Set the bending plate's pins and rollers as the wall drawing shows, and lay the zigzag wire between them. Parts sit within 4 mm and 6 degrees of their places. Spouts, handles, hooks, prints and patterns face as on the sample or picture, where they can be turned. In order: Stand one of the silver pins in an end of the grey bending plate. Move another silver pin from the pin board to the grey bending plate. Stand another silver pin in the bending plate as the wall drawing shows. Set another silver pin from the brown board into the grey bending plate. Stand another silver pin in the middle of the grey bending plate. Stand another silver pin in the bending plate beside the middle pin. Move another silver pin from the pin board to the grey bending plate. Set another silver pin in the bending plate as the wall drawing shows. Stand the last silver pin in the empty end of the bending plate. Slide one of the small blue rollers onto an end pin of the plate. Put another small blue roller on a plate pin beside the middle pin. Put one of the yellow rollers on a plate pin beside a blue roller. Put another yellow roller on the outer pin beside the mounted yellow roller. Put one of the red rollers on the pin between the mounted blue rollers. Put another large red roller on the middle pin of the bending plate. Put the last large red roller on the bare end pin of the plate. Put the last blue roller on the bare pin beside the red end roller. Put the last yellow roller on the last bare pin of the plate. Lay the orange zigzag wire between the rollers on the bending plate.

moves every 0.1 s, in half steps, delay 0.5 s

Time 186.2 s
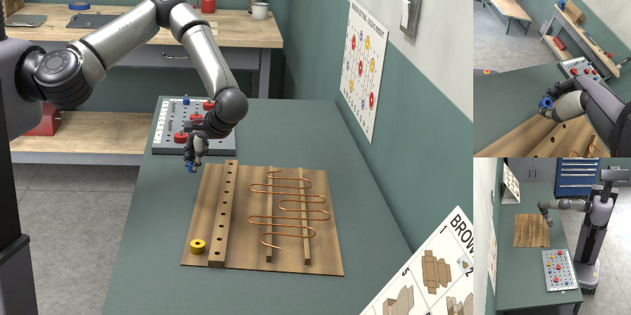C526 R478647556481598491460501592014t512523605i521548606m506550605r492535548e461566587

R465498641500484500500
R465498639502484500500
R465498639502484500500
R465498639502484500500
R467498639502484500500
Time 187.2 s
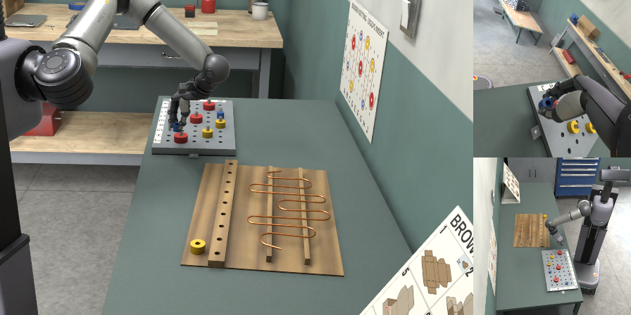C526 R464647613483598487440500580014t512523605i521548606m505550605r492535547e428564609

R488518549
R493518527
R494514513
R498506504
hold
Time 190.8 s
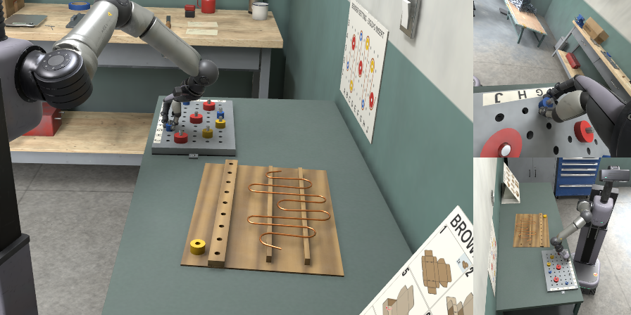C526 R457660643484598486434500575014t512523605i520549606m506551605r492536547e425574615

R498454500t500491499i500515499r500498506
R500438482t500496499i500508499r500499505
R506432452500502500500r500499503
R512444417m500500499r500500502
R519462390500504500500
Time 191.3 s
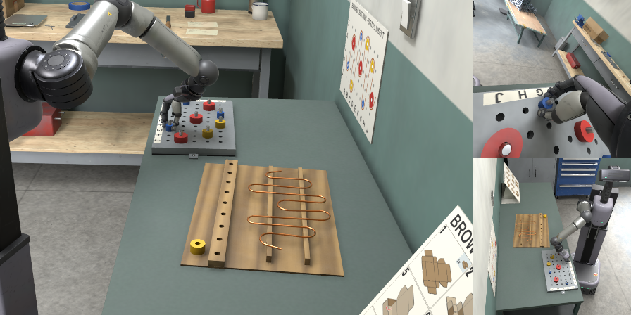C526 R457660642484598486434500575024t513518605i520554606m506556606r492536548e425574614

R522480372500506500500r500500501
R523490362500508500500
R521496360500508502500
R521498358498510502500
R523498360498510500500
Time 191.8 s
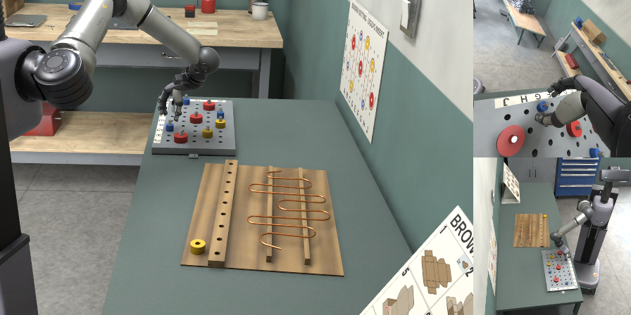C526 R458650637485598486434500575045t513510604i520568605m506568606r492534554e423567612

R523498360498510500500
R523498360500508500500
R521500360500508500500
R521500360500508500500
R521500358498510500500
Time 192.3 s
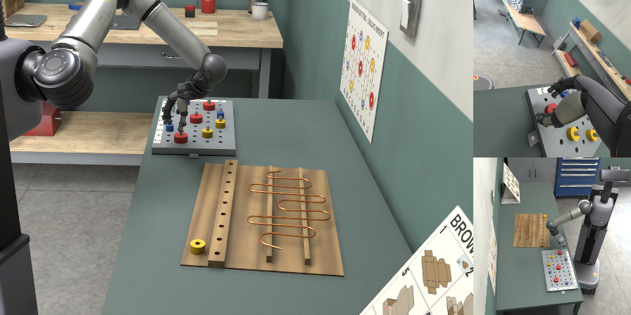C526 R463647609483598488438499579045t512510604i520568605m506568605r492534555e430561607

R523498358498510500500
R523498358498510500500
R523498360498508500500
R523498360498508500500
R523500360498508500500
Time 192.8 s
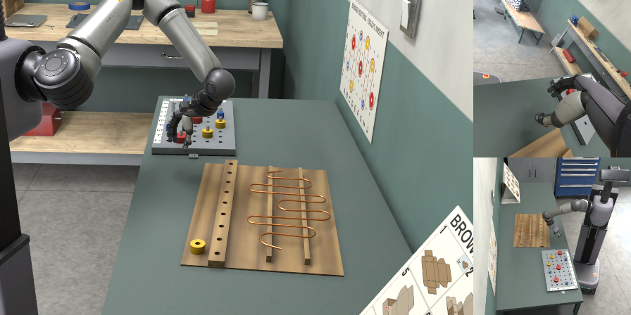C526 R469648581483598489444499583045t512510604i520568605m506568605r492534555e444560599

R523500360498510500500
R523500360500510500500
R523498360500510500500
R521500360498508500500
R521504361498508500500
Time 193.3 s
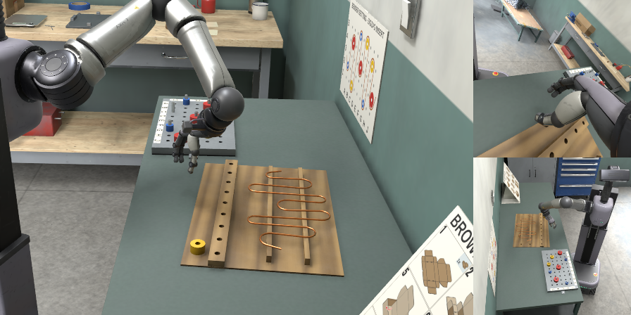C526 R475647552482598490449499586045t512510604i520568605m506568605r492534555e460563585

R519516373498508500500
R517530389
R512544415
R507552442500502498500
R504550468
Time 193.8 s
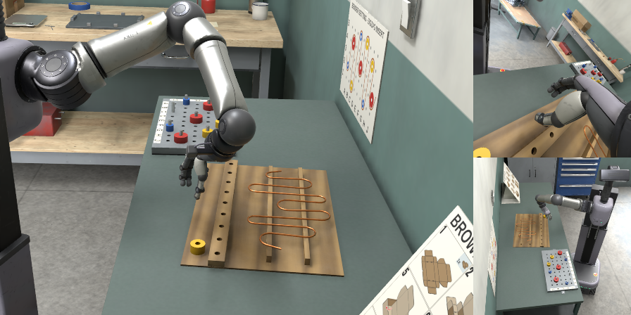C526 R480647523481598491456499590045t512510604i520568605m506568605r492534555e474571566

R502540486
R500526496
R500514500498500500500
hold
hold
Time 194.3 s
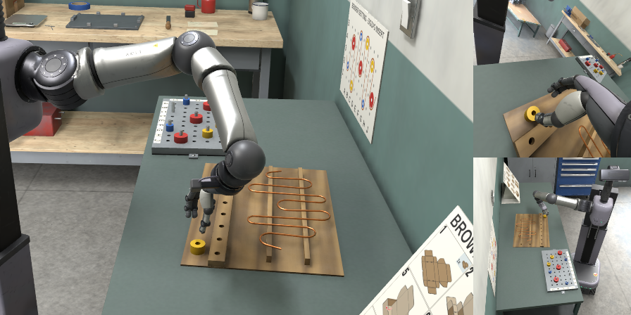C526 R484654502480598492459499591045t512510604i520568605m506568605r492534555e479582547

hold
R498498502
hold
hold
R498500502t500502500i500499500
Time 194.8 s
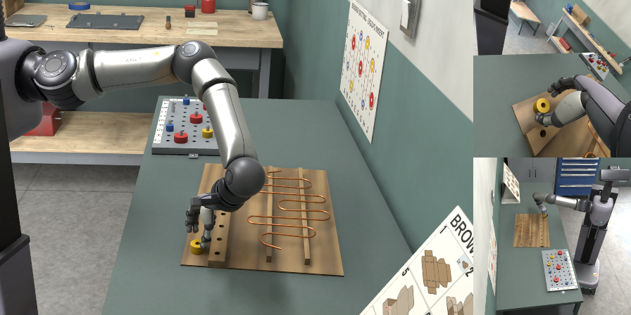C526 R485660500481598492459500591045t512510604i520568605m506568605r492534555e479585543

R500504504t500507500i500497500m500498500r500500499
R500512504t500504500m500497500r499500500
R500522504i500499500m500499500r499500500
R500526502t500506500i500496500m500497500r500500499
R500524502t500501500i500499500m500499500r501500500
R500516502t500505500i500497500m500497500
R498508502t500498500i500500501m500499500r500500501
hold
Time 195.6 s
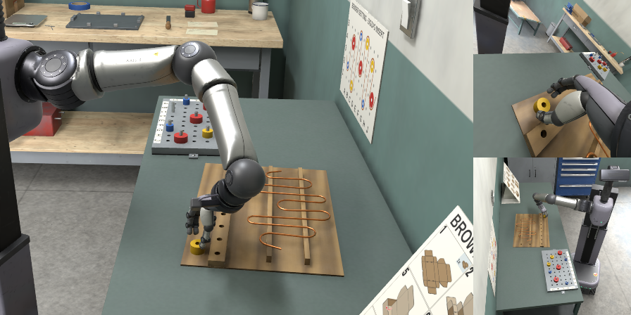C526 R485661500481598492459500591038t513515604i520566605m506566605r491534555e479585543

Rt500497500
hold
Ri500500499
Rt500504500i500494499m500496500
hold
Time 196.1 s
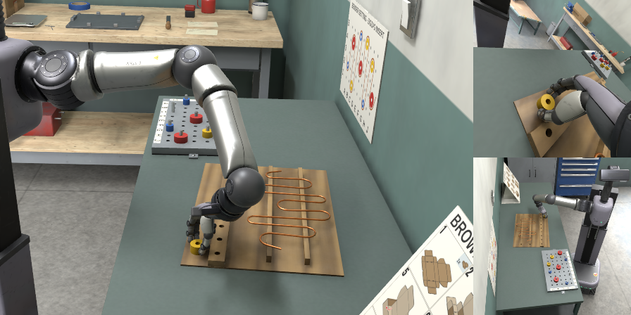C526 R485665500481598492459500591033t513517604i520564606m505563605r492534555e479586542

Rt500504500m500496500
Rt500504500i500496500m500496500
Ri500496500m500496500
Rt500501500i500496500m500496500
Ri499500500m499500500
Rt500506499i500498500m500499500r500500499
Rt501513498i499496499m500497499r500500497
